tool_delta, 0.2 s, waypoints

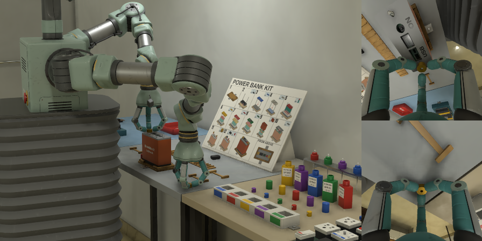R 21 577 1784, 0 100 0, 68 0 -74, 14, tips 0 -16 132, 13 7 131, -13 7 131. L -114 461 2077, 0 100 0, -81 0 -59, 26, tips 0 21 133, 18 -10 132, -19 -10 132. Base. Camera 577, 0 20 98, 100 1 0

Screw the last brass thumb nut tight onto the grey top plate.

R500500500500500500486t500506497i491493493m509495494 L500500500500500427500t500500500i500500500m500500500 B500500500
